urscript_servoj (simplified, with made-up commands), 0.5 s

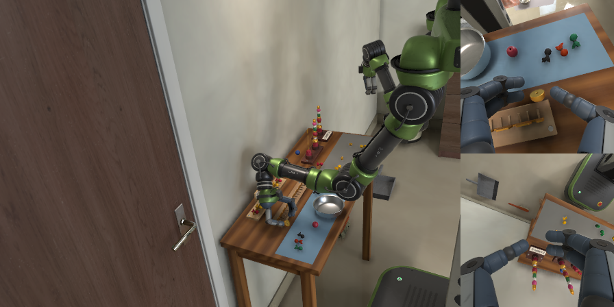R joints 34 14 129 -16 -105 -164, 422 -488 1028, 0 0 -100, -51 86 0, 24, tips 0 -21 129, 12 20 130, -12 20 131. L joints -2 23 71 -42 -114 -131, 484 275 832, -64 2 -77, 25 95 -18, 36, tips 0 27 129, 12 -26 131, -12 -26 130. Torso joints 615. Base. Camera -116 1335 1880, 52 -68 -51, -83 -53 -15
right: servoj([0.5994, 0.2488, 2.2432, -0.2829, -1.8318, -2.8690])
right: rq_move(207)
right: set_thumb([0.000, -0.021, 0.129])
right: set_index([0.012, 0.020, 0.130])
right: set_middle([-0.012, 0.020, 0.131])
left: servoj([-0.0334, 0.4039, 1.2479, -0.7364, -1.9835, -2.2943])
left: rq_move(182)
left: set_thumb([0.000, 0.027, 0.129])
left: set_index([0.012, -0.026, 0.131])
left: set_middle([-0.012, -0.026, 0.130])
set_torso([0.615])
set_base([0.000, 0.000, 0.0000])

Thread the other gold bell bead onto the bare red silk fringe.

right: set_index([0.012, 0.020, 0.131])
left: servoj([-0.0516, 0.4758, 1.0788, -0.7735, -1.9928, -2.3641])
left: set_thumb([0.000, 0.027, 0.130])
set_base([0.000, 0.000, 0.0001])
